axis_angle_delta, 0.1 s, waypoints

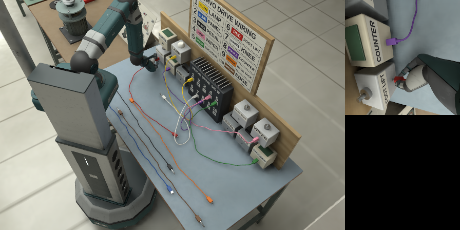R 568 -135 852, 97 -5 -23, -24 -21 -95, 2, tips 15 35 124, 17 60 126, 6 45 63. Base. Camera -733 -624 2158, 57 17 -80, 29 -96 0

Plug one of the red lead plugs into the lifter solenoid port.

position: 0.4 -0.1 0.2; rotation: 0.54 0.78 -0.31 2.0; gripper: 0.0; thumb: 0.5 2.7 -1.2; index: 0.4 -2.8 -1.3; middle: 0.0 0.0 0.0
base: 0.0 0.0 0.0
